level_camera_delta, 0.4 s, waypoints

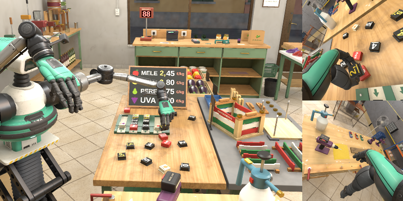R -250 313 818, 0 100 0, 82 0 -58, 96, tips 15 -12 123, 21 106 124, 4 106 125, -13 107 122, -28 104 102. L 80 696 1479, 2 100 -1, -26 2 97, 35, tips 15 -23 124, 23 -72 126, 6 -73 124, -10 -42 56, -22 -41 51. Base. Camera 775, 1 35 94, 100 -2 0

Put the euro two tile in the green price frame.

R500500500 L470520539500530501485t501480495i499511498m500510497r500500500l501500500 B500500500
